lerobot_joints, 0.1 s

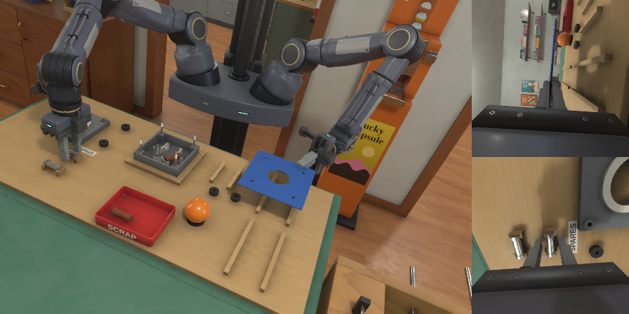R joints 28 60 38 58 -55 75 -66, 617 -325 36, 0 0 -100, -98 20 0, 30. L joints 50 47 15 118 -76 -65 86, 513 256 97, 85 -52 0, 0 0 -100, 4. Torso joints 537. Base. Camera 1283 116 634, -81 -3 -59, -17 97 18
{"right_j1.pos": 27.6, "right_j2.pos": 59.8, "right_j3.pos": 38.2, "right_j4.pos": 58.1, "right_j5.pos": -55.0, "right_j6.pos": 74.8, "right_j7.pos": -66.4, "right_grip.pos": 28, "left_j1.pos": 50.5, "left_j2.pos": 47.0, "left_j3.pos": 14.8, "left_j4.pos": 117.7, "left_j5.pos": -75.7, "left_j6.pos": -64.8, "left_j7.pos": 85.6, "left_grip.pos": 3, "t1.pos": 536.9, "forward.pos": 0.0, "left.pos": 0.0, "turn_left.pos": 0.0}

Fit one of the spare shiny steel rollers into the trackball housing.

{"right_j1.pos": 27.6, "right_j2.pos": 59.9, "right_j3.pos": 38.2, "right_j4.pos": 58.0, "right_j5.pos": -55.1, "right_j6.pos": 74.8, "right_j7.pos": -67.0, "right_grip.pos": 0, "left_j1.pos": 50.5, "left_j2.pos": 47.1, "left_j3.pos": 14.8, "left_j4.pos": 117.7, "left_j5.pos": -75.7, "left_j6.pos": -65.0, "left_j7.pos": 85.5, "left_grip.pos": 0, "t1.pos": 536.9, "forward.pos": 0.0, "left.pos": 0.0, "turn_left.pos": 0.0}
